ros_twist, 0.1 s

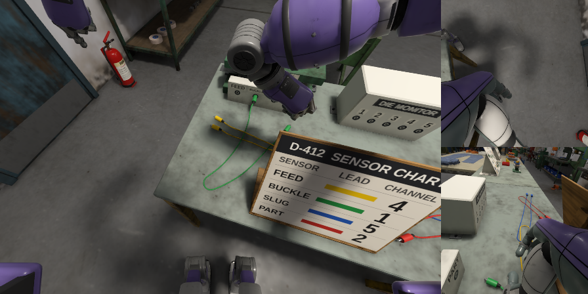R 484 -192 143, 35 -25 -90, -59 -80 0, 16, tips 17 25 106, 17 69 108, 6 44 74, -10 40 66. L 593 314 319, 80 31 -51, 57 -13 81, 72, tips 15 12 123, 15 -106 124, 6 -43 74, -10 -40 66. Base. Head 0 59. Camera 150 -1 488, 51 0 -86, 0 -100 0

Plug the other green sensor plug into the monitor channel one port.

right_twist: {linear: {x: -0.015, y: -0.047, z: -0.207}, angular: {x: 0.01, y: 0.06, z: -0.12}}
right_gripper: {position: 0.016}
right_thumb: {thumb_x: 0.000, thumb_y: 0.000, thumb_z: 0.000}
right_index: {index_x: 0.000, index_y: 0.000, index_z: 0.000}
right_middle: {middle_x: 0.000, middle_y: 0.000, middle_z: 0.000}
right_ring: {ring_x: 0.000, ring_y: 0.000, ring_z: 0.000}
left_twist: {linear: {x: 0.000, y: 0.000, z: 0.000}, angular: {x: 0.00, y: 0.00, z: 0.00}}
left_gripper: {position: 0.072}
left_thumb: {thumb_x: 0.000, thumb_y: 0.000, thumb_z: 0.000}
left_index: {index_x: 0.000, index_y: 0.000, index_z: 0.000}
left_middle: {middle_x: 0.000, middle_y: 0.000, middle_z: 0.000}
left_ring: {ring_x: 0.000, ring_y: 0.000, ring_z: 0.000}
cmd_vel: {linear: {x: 0.000, y: 0.000}, angular: {z: 0.00}}
head: {pan: 0.00, tilt: 0.00}
